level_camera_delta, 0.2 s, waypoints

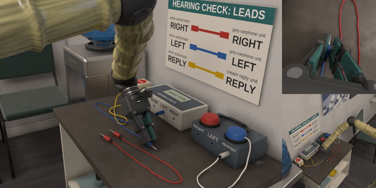R 30 485 813, 38 74 -55, -84 2 -55, 13. Camera 516, 0 38 93, 100 -1 0

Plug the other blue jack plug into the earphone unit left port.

R502481501500494500487
